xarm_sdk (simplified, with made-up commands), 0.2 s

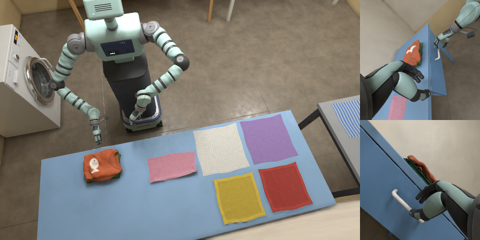R 549 -255 747, 62 0 -79, 79 1 62, 26, tips 13 20 104, 18 58 105, 3 59 105. L 536 25 922, 4 3 -100, -58 82 0, 29, tips 13 -19 104, 18 -61 105, 4 -61 105. Base. Camera 1148 167 2147, -42 9 -90, 21 98 0
right.set_servo_cartesian([549.0, -255.3, 747.5, 141.9, 0.2, 90.4])
right.set_gripper_position(273)
right.move_thumb(12.7, 20.0, 104.5)
right.move_index(18.0, 58.5, 105.4)
right.move_middle(3.3, 58.5, 105.4)
left.set_servo_cartesian([536.0, 25.4, 922.3, 179.9, 2.8, -144.7])
left.set_gripper_position(308)
left.move_thumb(12.6, -18.8, 104.1)
left.move_index(18.2, -60.5, 105.0)
left.move_middle(3.6, -60.6, 105.4)
base.move(0.0, 0.0, 0.0)

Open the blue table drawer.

right.set_servo_cartesian([550.0, -255.2, 747.2, 142.1, 0.1, 90.3])
right.set_gripper_position(277)
right.move_thumb(12.6, 20.0, 104.4)
right.move_index(17.9, 58.6, 105.8)
left.set_servo_cartesian([536.3, 25.2, 922.0, 179.9, 2.8, -144.7])
left.set_gripper_position(309)
left.move_thumb(12.7, -18.6, 104.1)
left.move_index(18.2, -60.6, 105.0)
left.move_middle(3.6, -60.7, 105.4)
base.move(0.0, -0.1, 0.0)
